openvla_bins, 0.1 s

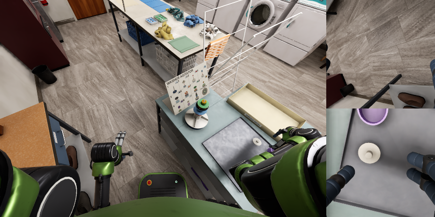R 697 206 779, -1 54 84, -54 71 -46, 67, tips 0 -43 145, 12 41 146, -12 42 147. L -233 215 720, -1 -12 99, 1 99 12, 126, tips 0 75 145, 12 -74 147, -12 -74 147. Base. Camera 915, 0 -54 -84

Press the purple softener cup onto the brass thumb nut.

139 139 134 128 132 134 135 128 128 128 128 128 128 128 128 128 128 128 128 128 128 128 255 128 128 128 128 128 128 128 128 128 128 128 128
